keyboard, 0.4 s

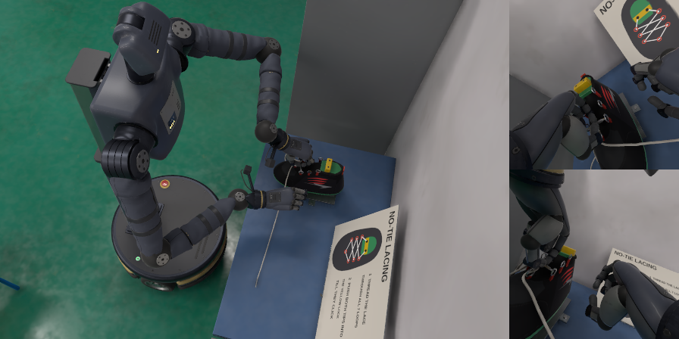R 213 1529 748, 72 66 21, 70 -70 -15, 4, tips 17 33 106, 18 61 108, 6 44 74, -10 40 66, -21 39 59. L 221 1514 863, 18 98 2, -98 18 11, 0, tips 18 -37 106, 19 -51 108, 6 -45 63, -10 -43 56, -22 -42 51. Base. Camera 1637, 3 87 49, 100 -4 0

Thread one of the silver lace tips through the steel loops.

R> d8 r10 w42 i3 q1 j3 L> f3 s10
